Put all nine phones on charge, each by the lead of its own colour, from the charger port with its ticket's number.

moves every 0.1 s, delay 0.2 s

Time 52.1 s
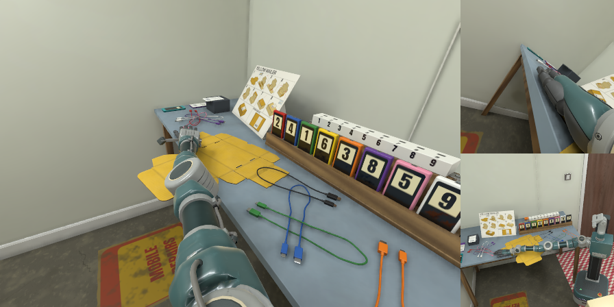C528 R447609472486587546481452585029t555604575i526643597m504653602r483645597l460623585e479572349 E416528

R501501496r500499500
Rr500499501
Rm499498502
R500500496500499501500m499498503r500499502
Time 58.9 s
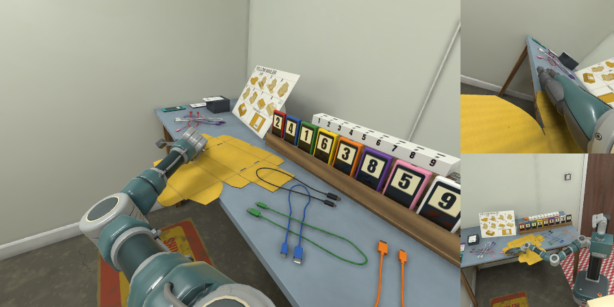C528 R456605439485594531483467593029t555604575i526643597m504653602r482645597l460623585e444580325 E416528

R503499496
hold
hold
hold
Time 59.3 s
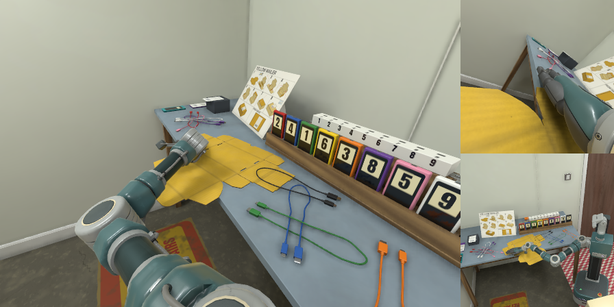C528 R457606437485594531482467593029t555604575i526643597m504653602r482645597l460623585e443580324 E416528

R501489498
R501477498500499500500
R501466500501498498500
R501462502502496495500e504483509
R500463509505490488500e510487513
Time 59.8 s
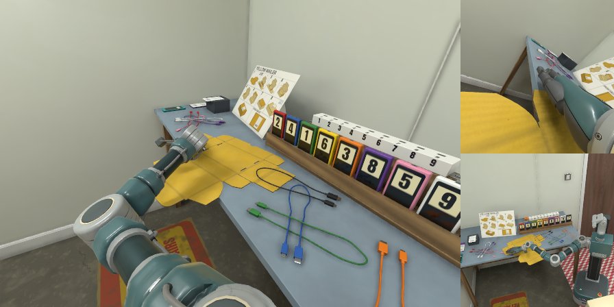C528 R457600437485594531481467593029t555604575i526643597m504653602r482645597l460623585e443577325 E416528

R499469515508483481500e517495517
R499478520510479476500e523502520
R499484521511478475500e524502520
R498488521511478475500
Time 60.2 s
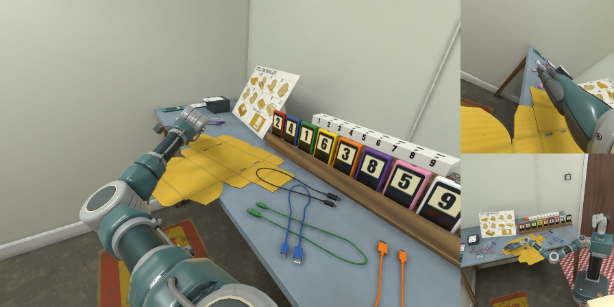C528 R457586442499593537459466584029t555604575i526643597m504653602r482645597l460623585e449574331 E416528

R499490520511478475500
R499492520511479476500
R500493518510480477500
R500494516509482480500
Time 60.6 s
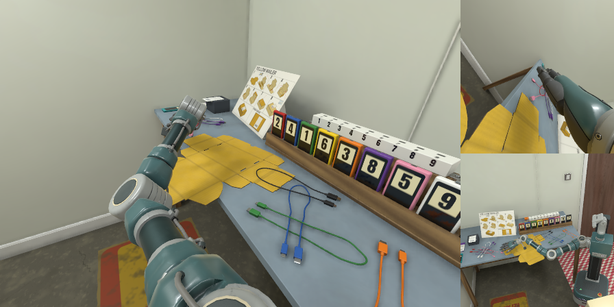C528 R457581452517582554424476561029t555604575i526643597m504653602r482645597l460623585e458574339 E416528

R501494514508484483500
R501495511507487486500
R501496508505490489500
R500497504503494494500
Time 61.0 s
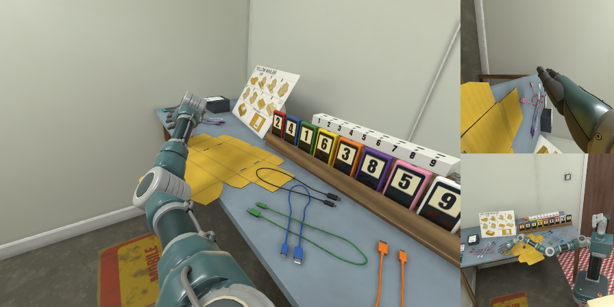C528 R456578460523569569407494537029t555604575i526643597m504653602r482645597l460623585e466572344 E416528

hold
hold
hold
hold
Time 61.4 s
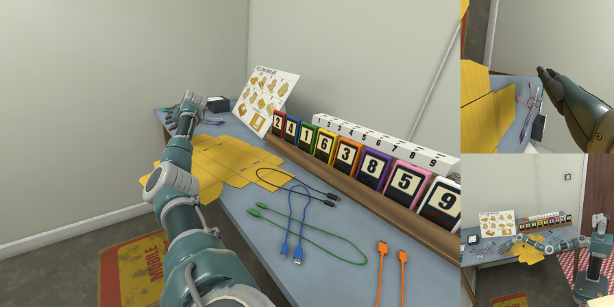C528 R456578462523564573405500530029t555604575i526643597m504653602r482645597l460623585e468571345 E416528

Rt511492504i498495505m500493507r500498502
Rt523467520i494484515m499455524r501479515l501492507
Rt514438538i491476520m500409509r504428519l506460519
Rt479416544i491469520m502406469r507403484l515426501
Rt441415529m503442449r506427455l517430468
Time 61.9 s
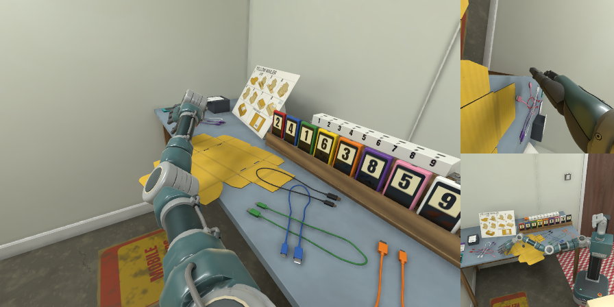C528 R456578462523565573405500530027t577573594i520629611m503602626r484614616l462608597e468571345 E416528

Rt446444511i498487506m502482464r504470452l505460459
Rt468472498l506492473
Rt488491497m500499497l504500491
R501500499t496503500i500497501l502500496
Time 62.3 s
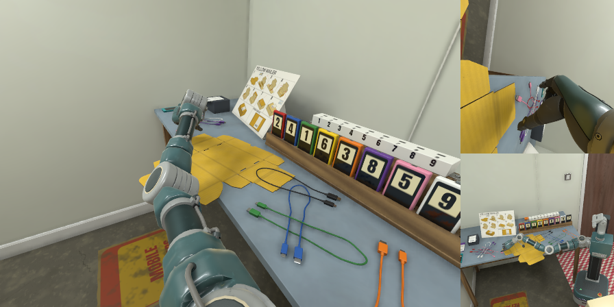C528 R456578462523565573405500530069t519491624i515606624m506544576r490541568l477539563e468571345 E416528

R500505504502498500500t498511501i500492502l501500498
R499512509504497499500t499515501i500489502
R498517512504496499500t500513500i500488500
R498518512504496500500t500511500i500489500
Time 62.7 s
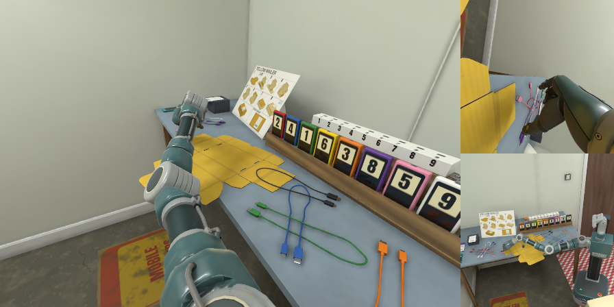C528 R456580464522563575404499528056t515500625i515598626m506543575r490540566l479539559e470572345 E416528

R499515510t500513500i500490500
R499511507t500515500i500488500
R500505502t500512500i500489500
R501501499501500500500t500509500i500489500
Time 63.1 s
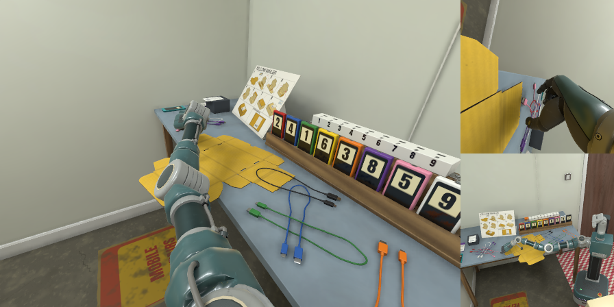C528 R454587469519560578403499525032t515516625i515583626m506543575r490540566l479539559e475571348 E416528

Rt500497500i500498500
Rt501511498i501486498m500500498r500500498l500500499
Rt500501500i500497500m500501500r500500499l501500500
Rt500503500i500496500
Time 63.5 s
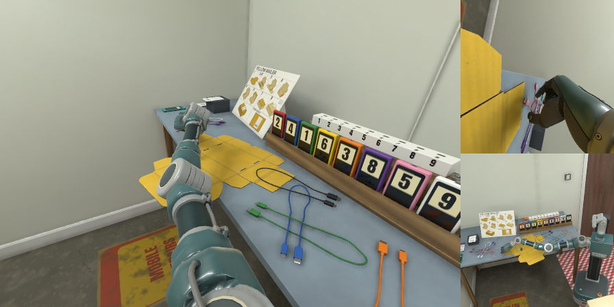C528 R454587470519559578403498525020t515523624i516572625m506543574r490540566l478539559e475571348 E416528

Rt501514496i502486496m500500499r500500499l500500499
Rt499500500i499499500m500500501r500500501l500500501
Rt500509498i500491498m500500499r500500499l500501500
Rt499492502i498507502m500500501r500500501l500500501
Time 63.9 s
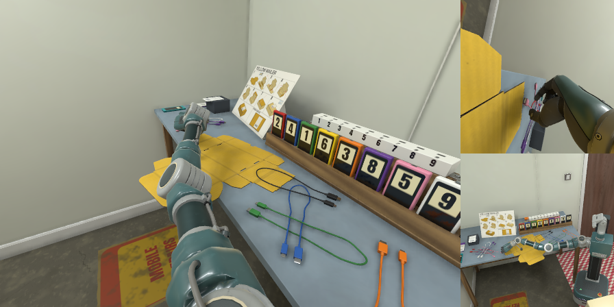C528 R454587470519559578403498525004t516533622i517561623m506544573r490540565l479539559e475571348 E416528

R501499497
hold
hold
R501499497
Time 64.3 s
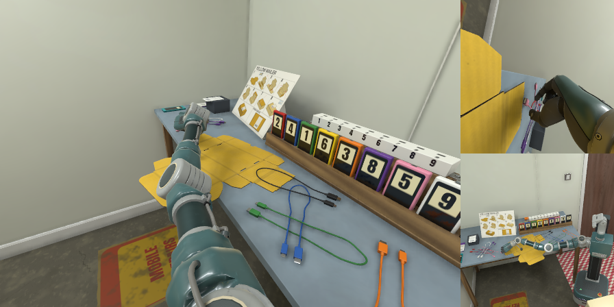C528 R454587470519559578403498525013t515527624i515567625m506544574r490540566l479539560e475571348 E416528

hold
hold
R500501500501502500500t500501500i500499500
R499503501501504501500
R499505502
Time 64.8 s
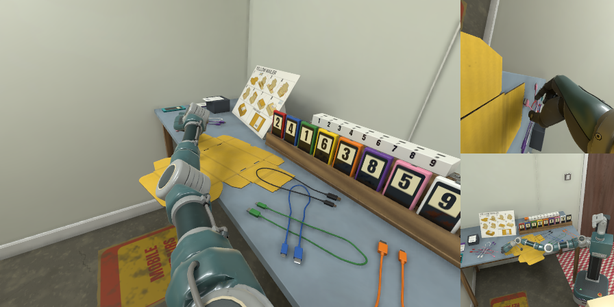C528 R454587469519559578403498525015t515525624i515567625m506544574r490540566l479539560e475572347 E416528

R500504502
R501503502
R500504501
R500504500
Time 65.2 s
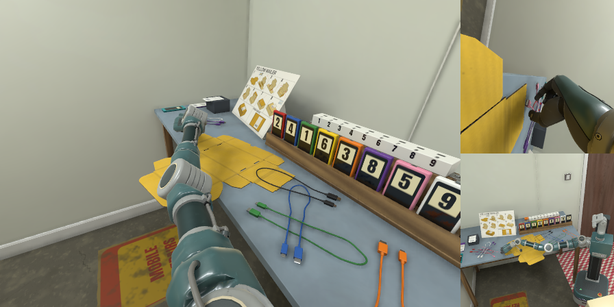C528 R454590471521559578404498528014t515526624i515567625m506544574r490540566l479539560e476570348 E416528

R500503499
R500503498
R502502498
R501502497
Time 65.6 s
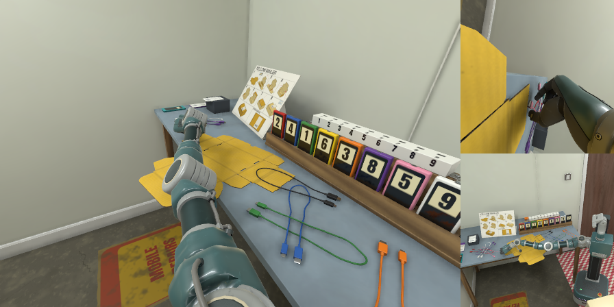C528 R453592472521559578404498528014t515526624i515567625m506544574r490540566l479539560e479568349 E416528

hold
hold
hold
hold
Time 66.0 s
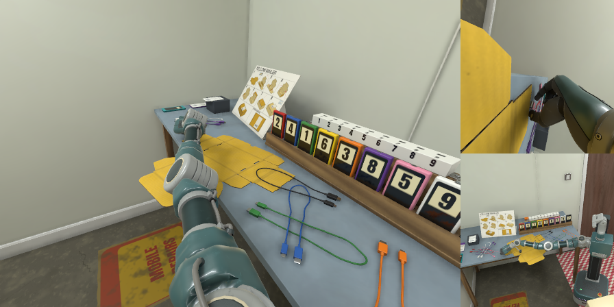C528 R453593473521559578404498528014t514526624i515567625m506544574r490540566l479539560e479569349 E416528

hold
R502499496t501501500
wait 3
R501500497500500499500t501502500i500497500
R501500497499499498500t501510497i501490497m500500498r500500498l500501498
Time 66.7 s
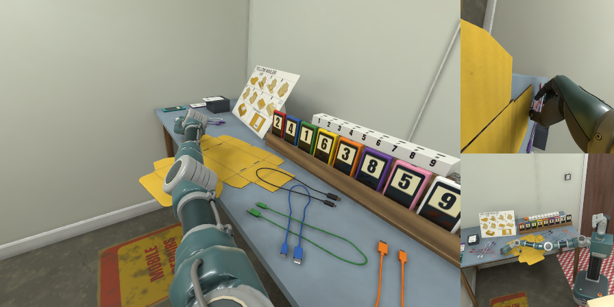C528 R453593472521559578404498528013t515527624i515567625m506544574r490540566l479539560e478569349 E416528

R502501497t502519494i503481494m500500497r500500497l501500497
R503500497500500500500t500498501i499502501m500500501r500500501l501500500
R501500497i499504501m500500502r500500502
Rt501502500i501496499m500500501r499500500l500500501
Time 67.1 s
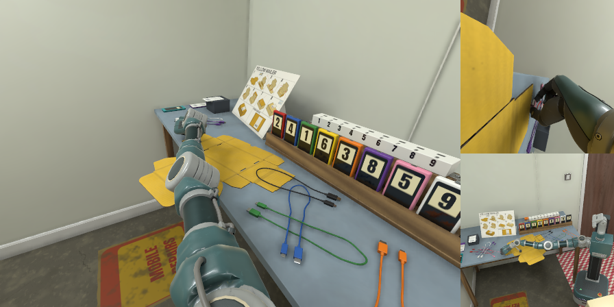C528 R453593473522559578404500527004t515533623i516561624m506543572r490540564l479539558e480568350 E416528

Rt502511497i502489497m500500497r500500497l500500497
Rt501503499i500498499l501500497
Rt501509497i501491497m500500497r500500497
Rt502517494i503482493m500500497r500500497l500500498
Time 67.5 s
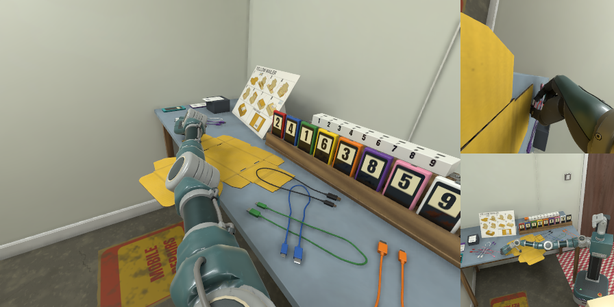C528 R453593473522559578404499527004t515533623i516561625m506543572r490540564l479539557e480568350 E416528

Rt502519493i503480492m500500497l500500498
Rt503520492i504478491m500500497r500500497l500500498
Rm500500497r500500497l500501498
Rm500500497l500501498
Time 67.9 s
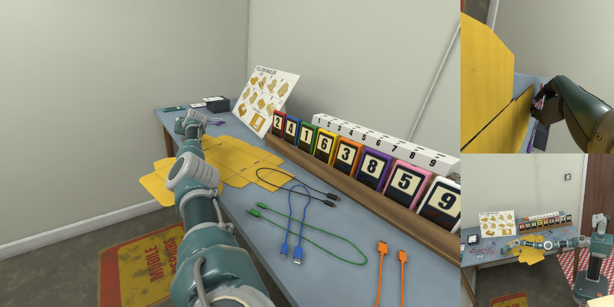C528 R453593473522559578404499527002t515534623i516560624m506544568r490540560l479539554e480568350 E416528

Rt502520493m500500497r500501498l500501498
hold
Rm500501498l500501499
R501498496r499501499l500501499
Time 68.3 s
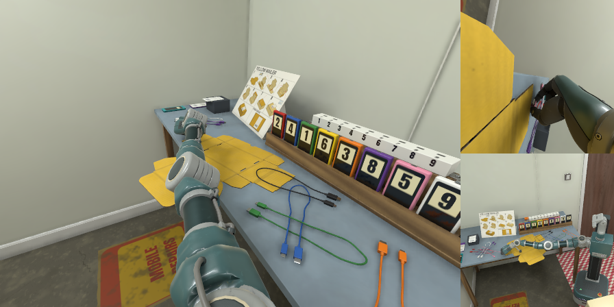C528 R453593473522559578404499527002t515535623i516560624m507544565r491540557l479540552e480568350 E416528

R501495495
R502491494499499500500
R503489493m500500499r500502499l500501500
R505489491499500500500
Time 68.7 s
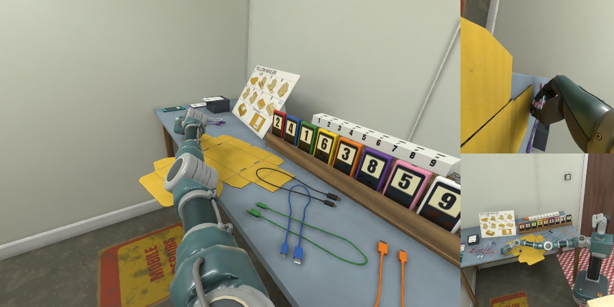C528 R453592472522559578404500527003t515534623i516560624m507545563r490541556l478541551e479568349 E416528

R505491488
R508492486499500500500
R510494485499500500500e487511494
R511496484498500501500
